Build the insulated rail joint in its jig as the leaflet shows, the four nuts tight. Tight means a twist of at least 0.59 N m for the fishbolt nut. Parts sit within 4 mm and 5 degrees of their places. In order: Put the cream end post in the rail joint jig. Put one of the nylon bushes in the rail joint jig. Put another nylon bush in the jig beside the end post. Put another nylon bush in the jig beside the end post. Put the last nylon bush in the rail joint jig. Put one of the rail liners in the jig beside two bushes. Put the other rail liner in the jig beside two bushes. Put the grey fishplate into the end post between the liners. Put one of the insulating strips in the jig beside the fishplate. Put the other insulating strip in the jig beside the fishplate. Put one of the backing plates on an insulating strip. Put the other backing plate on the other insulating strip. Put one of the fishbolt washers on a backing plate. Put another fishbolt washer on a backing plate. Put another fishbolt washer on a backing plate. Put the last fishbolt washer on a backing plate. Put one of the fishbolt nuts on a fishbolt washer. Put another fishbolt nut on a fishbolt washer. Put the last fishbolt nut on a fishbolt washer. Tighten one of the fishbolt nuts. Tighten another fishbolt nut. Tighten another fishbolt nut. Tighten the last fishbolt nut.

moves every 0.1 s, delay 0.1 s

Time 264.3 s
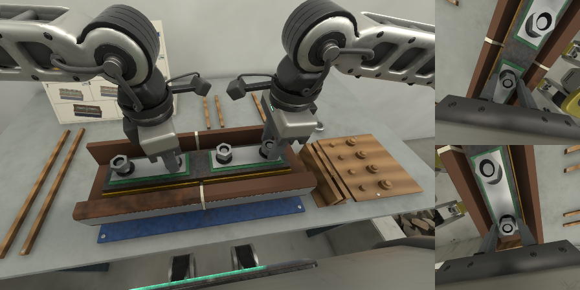C552 R524572305500600500480500598040e595529302 L472572297500600500546500411040e400514287 E492553

R500500500500446500500 L500500500500447500500e501492499
R500500501500446500500 L500500500500447500500
R500500500500447500500 L500500500500446500500
R500500500499447500500 L500500500500446499500
R500500500499447499500 L500500500500447499500e501493498
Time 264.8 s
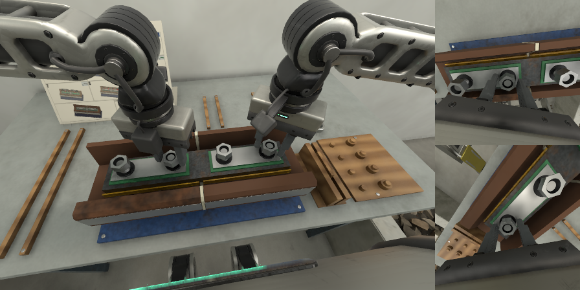C552 R524573305500600500407500535040e595529302 L472573297500600500600500491040e401511287 E492553

R500500500500447500500 L500500500499447500500
R500500500500447500500 L500500500499447500500
R500500500500447500500e500498500 L500499500500447500500
R500500500500446500500 L500500500500447500500
R500499500500451500500 L500500500500452500500e501490498
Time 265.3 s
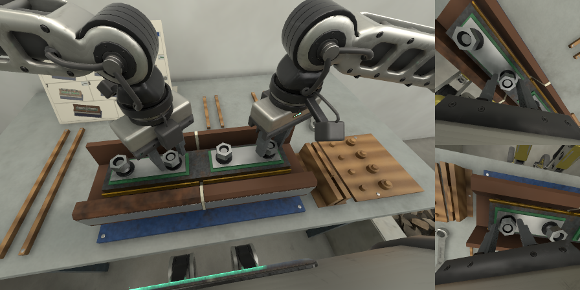C552 R524572305500600500420500440040e595530302 L472572297500600500561499579040e401507286 E492553

R500500500500471500500 L500500500500471500500
L500500500500490500500
L500500500
R500500500500500500460 L500500500500500500460
hold
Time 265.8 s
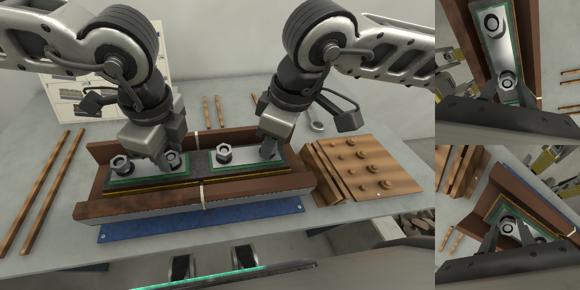C552 R524572305500600500446500416040e595530302 L472572297500600501529499596040e402504286 E492553

hold
hold
R500500500500506500500 L500500500500505500500
R500500500500525500500 L500500500500525500500
R500500501500544500500 L500500500500544500500
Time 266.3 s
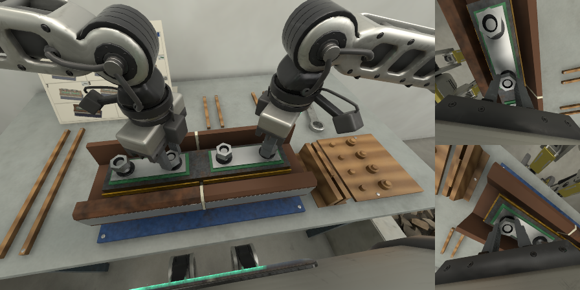C552 R524572305500600500439500420029e595530302 L472572297500600500536499593029e402505286 E492553

R500500501500552500500 L500500500500552500500
R501500501500553500500 L500500500500553500500
R501500501500553500500 L500500500500553500500
R501500501500553500500e502495499 L500500500500553500500
R501500501500554500500 L500500500501554500500
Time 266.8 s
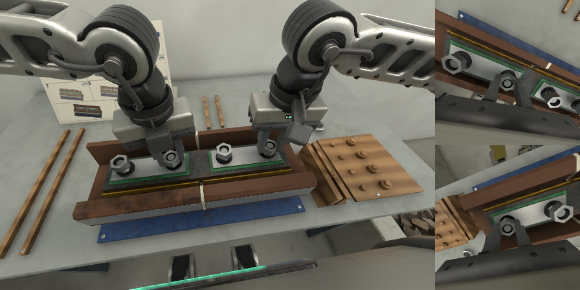C552 R524572304500600500400500505029e595530302 L472572297501600500597499522029e401509287 E492553

R501500501501554500500 L500500500501554500500e499502500
R501500501501553500500 L500500500501553500500
R501500501500553500500 L500500500501553500500
R501500501500554500500 L499500500501553500500
R501500501501554500500 L499500500501554500500
